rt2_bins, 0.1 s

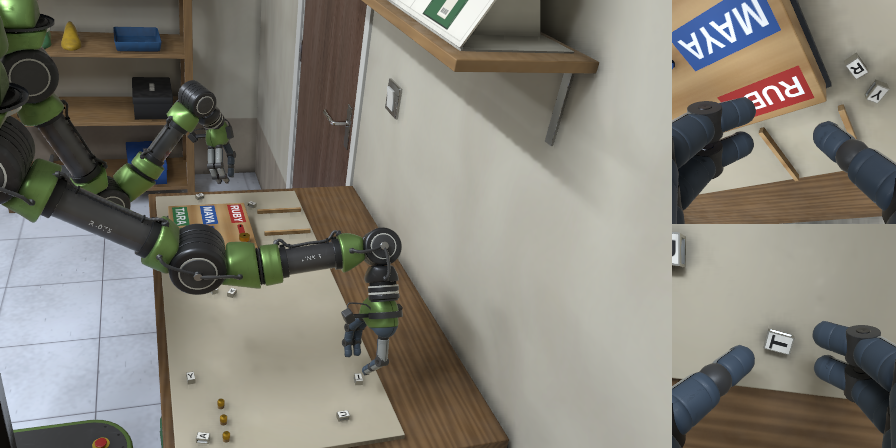R 713 -340 73, -22 2 -97, -24 97 8, 35, tips 0 -27 145, 12 26 147, -12 26 147. L 532 344 149, 18 -23 -96, 53 84 -11, 35, tips 0 27 145, 12 -25 147, -12 -26 146. Base. Camera 320 -1244 957, 28 82 -51, 96 -27 10

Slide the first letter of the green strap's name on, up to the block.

0 127 127 121 128 128 126 183 128 128 128 128 128 128 128 128 128 128 128 128 128 128 128 184 128 128 128 128 128 128 128 128 128 128 128 128
